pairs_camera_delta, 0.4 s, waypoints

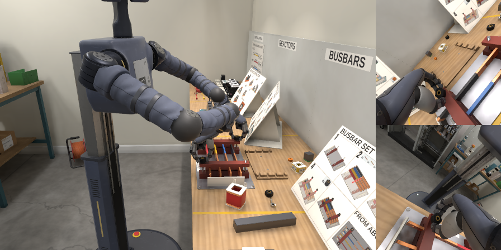R 60 137 1108, 1 94 35, -100 -1 7, 22, tips 15 28 124, 24 65 125, 6 65 125, -10 40 64, -21 39 58. L 236 57 1314, 1 93 36, -96 -9 28, 22, tips 15 -29 124, 24 -66 125, 6 -65 125, -10 -41 63, -21 -39 57. Base. Camera 1464, -1 -93 -36

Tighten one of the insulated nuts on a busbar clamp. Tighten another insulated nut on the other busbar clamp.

R: position x=-1 y=+0 z=-1 rotation rx=+0.6 ry=+40.9 rz=+15.5 grip=-16 thumb thumb_x=+2 thumb_y=+17 thumb_z=-5 index index_x=-1 index_y=-10 index_z=-3 middle middle_x=+0 middle_y=-10 middle_z=-3 ring ring_x=+0 ring_y=+0 ring_z=-5 little little_x=+1 little_y=+1 little_z=-4 | L: position x=-1 y=+0 z=-1 rotation rx=+0.3 ry=+32.1 rz=+12.5 grip=-15 thumb thumb_x=+1 thumb_y=-16 thumb_z=-4 index index_x=-1 index_y=+9 index_z=-2 middle middle_x=+0 middle_y=+8 middle_z=-3 ring ring_x=+0 ring_y=+0 ring_z=-4 little little_x=+0 little_y=-1 little_z=-3 | base forward=+0 left=+0 turn_left=+0.0
